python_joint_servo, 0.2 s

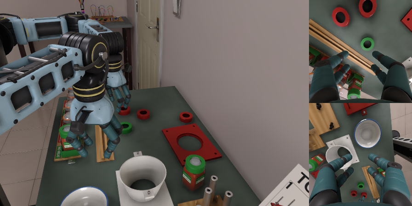R joints 121 74 -108 127 104 -94 -110, 374 -270 189, 0 1 -100, -95 30 0, 35, tips 19 -26 131, 19 25 131, -19 25 131, -19 -25 131. L joints 90 25 -89 100 -90 90 23, 439 39 117, 0 0 -100, 61 -79 0, 52, tips 19 34 131, 19 -34 131, -19 -34 131, -19 34 131. Torso joints 649. Base. Camera 396 -683 538, 22 83 -51, 97 -25 2
right.servo_j([2.109, 1.290, -1.889, 2.210, 1.808, -1.640, -1.926])
right.gripper.move(0.035)
right.move_thumb(0.019, -0.026, 0.131)
right.move_index(0.019, 0.025, 0.131)
right.move_middle(-0.019, 0.025, 0.131)
right.move_ring(-0.019, -0.025, 0.131)
left.servo_j([1.566, 0.436, -1.562, 1.740, -1.570, 1.575, 0.394])
left.gripper.move(0.052)
left.move_thumb(0.019, 0.034, 0.131)
left.move_index(0.019, -0.034, 0.131)
left.move_middle(-0.019, -0.034, 0.131)
left.move_ring(-0.019, 0.034, 0.131)
torso.move(0.649)
base.move(0.000, 0.000, 0.000)

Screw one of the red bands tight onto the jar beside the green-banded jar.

right.gripper.move(0.036)
right.move_index(0.019, 0.026, 0.131)
right.move_ring(-0.019, -0.024, 0.131)
left.servo_j([1.547, 0.452, -1.573, 1.532, -1.597, 1.553, 0.620])
left.move_thumb(0.018, 0.034, 0.131)
left.move_index(0.019, -0.035, 0.131)
left.move_middle(-0.019, -0.035, 0.131)
left.move_ring(-0.019, 0.035, 0.131)
